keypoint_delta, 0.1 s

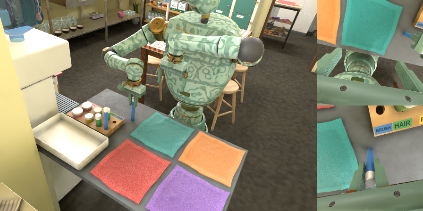R -56 704 975, 1 100 -1, -86 1 51, 17. L 115 539 929, 0 100 0, -87 0 49, 110. Base. Camera 816, 6 58 81, 99 -11 0

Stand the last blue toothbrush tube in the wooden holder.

R500494500496501502503501497 L500500500 B500500500
